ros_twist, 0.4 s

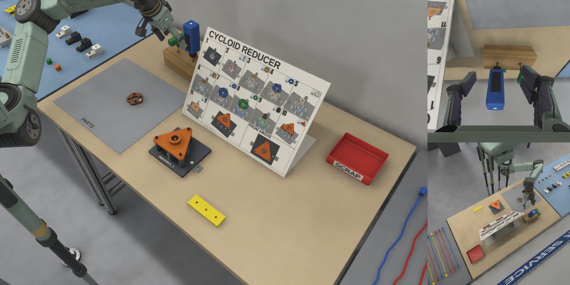R 763 -94 197, 42 -1 -91, 4 100 0, 85. Base. Camera 127 -839 831, 47 43 -77, 66 -76 -2

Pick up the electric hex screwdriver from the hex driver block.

twist: {linear: {x: 0.011, y: -0.011, z: 0.001}, angular: {x: 0.00, y: -0.01, z: 0.00}}
gripper: {position: 0.085}
cmd_vel: {linear: {x: 0.000, y: 0.000}, angular: {z: 0.000}}
